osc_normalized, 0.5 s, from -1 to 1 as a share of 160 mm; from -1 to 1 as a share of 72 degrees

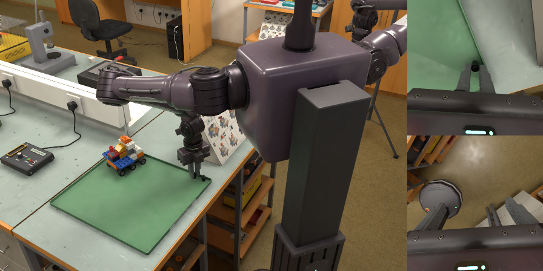R 389 -475 301, 0 0 -100, 0 -100 0, 110. L 341 197 31, 0 1 -100, 22 -98 -1, 14. Base. Camera -724 498 970, 78 -25 -57, -32 -95 -3

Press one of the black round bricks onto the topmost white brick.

[0.000, 0.000, 0.000, 0.000, 0.000, 0.000, -1.00, 0.250, 0.310, 0.371, 0.002, 0.000, 0.100, 0.99, 0.000, 0.000, 0.000]
